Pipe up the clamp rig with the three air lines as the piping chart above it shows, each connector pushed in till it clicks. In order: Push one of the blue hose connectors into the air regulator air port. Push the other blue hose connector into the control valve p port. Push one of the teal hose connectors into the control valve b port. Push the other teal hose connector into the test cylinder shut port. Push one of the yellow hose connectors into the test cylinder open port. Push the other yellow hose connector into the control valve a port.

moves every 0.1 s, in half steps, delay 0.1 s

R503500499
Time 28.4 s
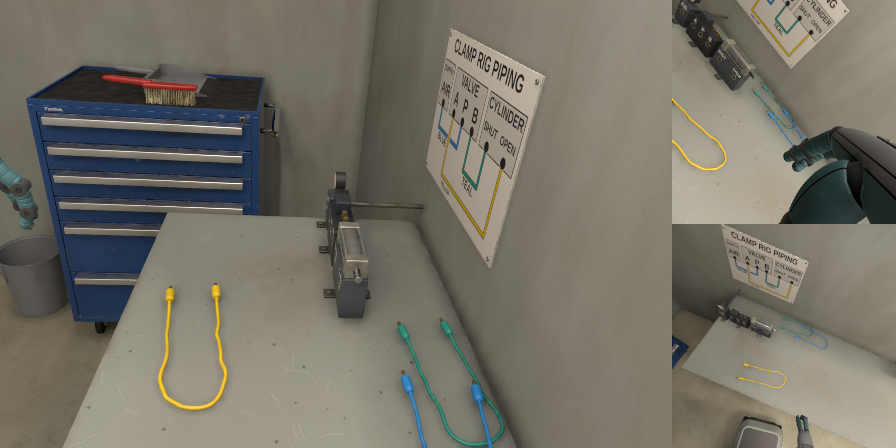C529 R417558354500600500598500522081t513490603i518589604m503590605e319537338

B504501498
B516504493
B531507486
B544510479
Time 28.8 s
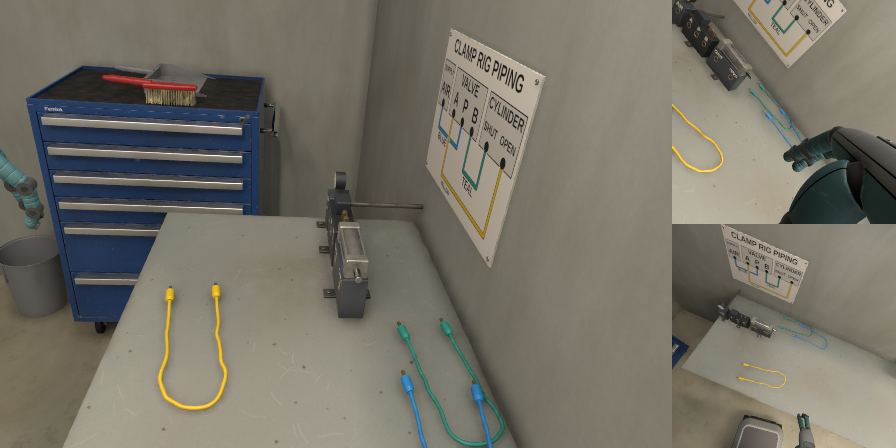C529 R419557354501600500598499521081t513490603i518589604m503590605e322537339

B552512475
B556512474
B554512475
B547511477
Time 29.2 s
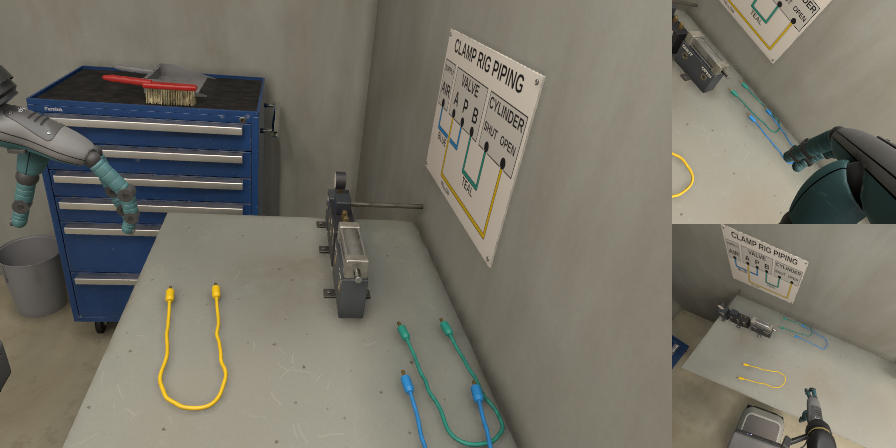C529 R444558356500600500599500513081t513490603i518589604m503590605e342537348

B537508482
B523505489
hold
hold
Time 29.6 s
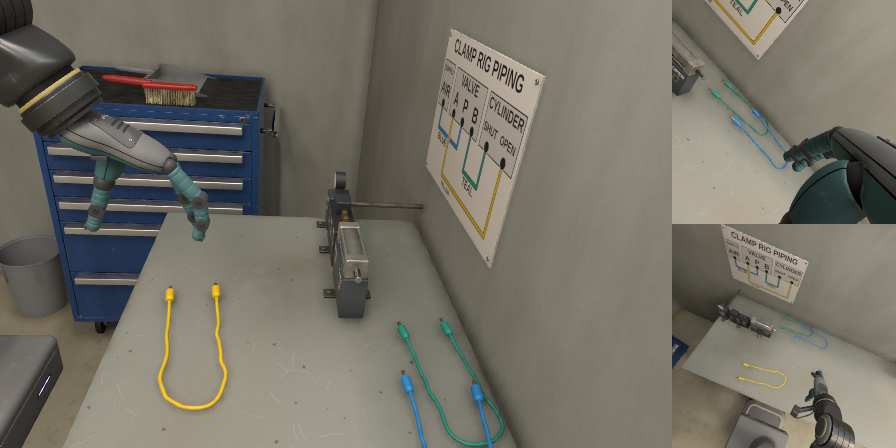C529 R458558357500600500600500509081t513490603i518589604m503590605e357537353

hold
hold
hold
hold
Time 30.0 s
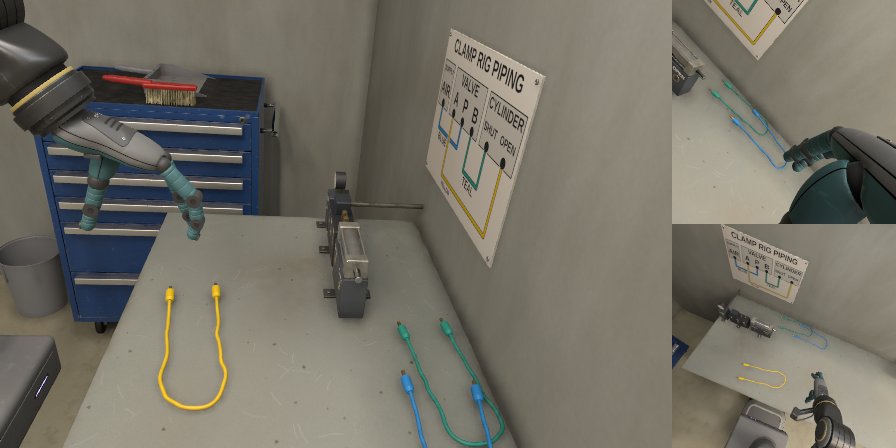C529 R456558356500600500600500509081t513490603i518589604m503590605e357537354

hold
hold
hold
Ri501500500m501500500
Ri502500500
Rm502500500
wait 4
R517512502t500503501i500494501m500496500
R536526508503500499500t500509501i500488501m500491500
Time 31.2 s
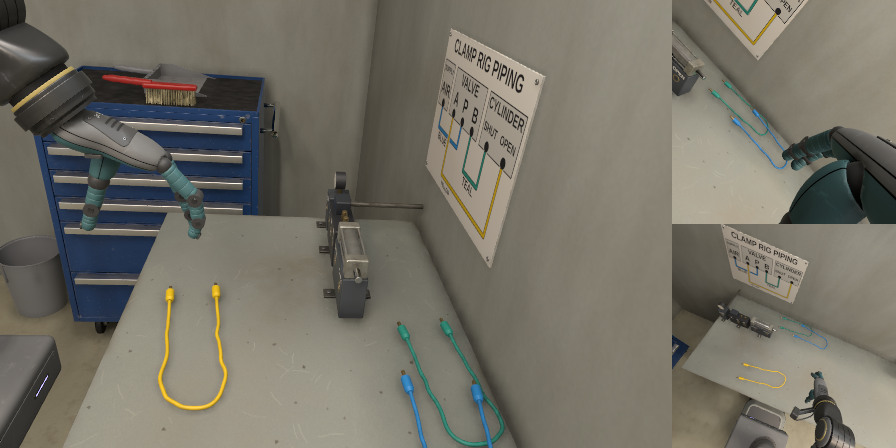C529 R456558357500600500600500509081t513490603i520589604m506590605e357537354

R565548514504498500500t500511501i500486501m500488500
R587562520507498499500t500512500i500489500m500488500
R601574523508498498500t500511500i500489500m500488500
R607578526508500498500t500511500i500491500m500488500
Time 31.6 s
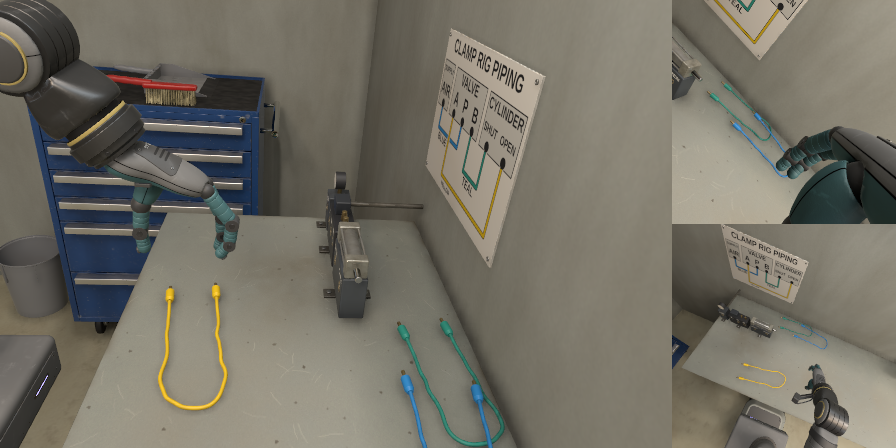C529 R465564359500600502600500510062t513501605i520574606m505578605e364536354

R608580527508500498500t500506500i500496500m500495500
R608580527508498498500t500504500i500498500m500495500
R608582527508498498500t500500499m500499500
R608582527509498496500t501514498i500492499m500492498
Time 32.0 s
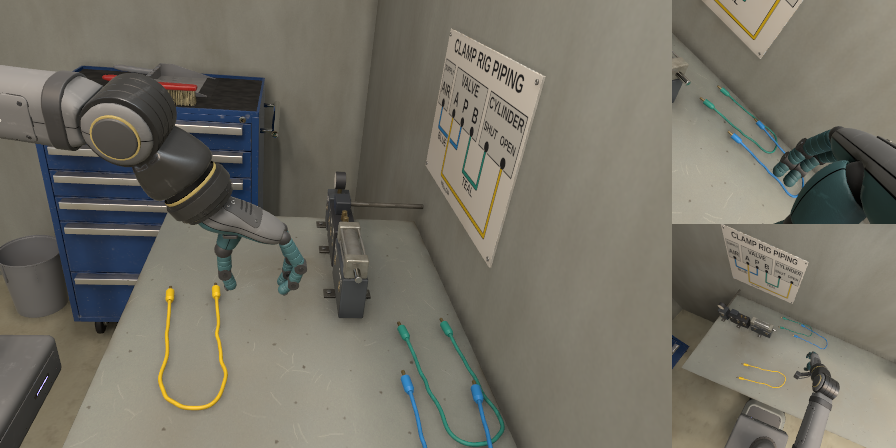C529 R486580364501600507599499510044t513510605i520567606m505567605e380536356

R608580527509498496500t500501500i500499500m500499500
R608580527508498498500t500512499i500495499m500494499
R608580527508498498500t499496501i500503500m500503501
R608580527508500498500
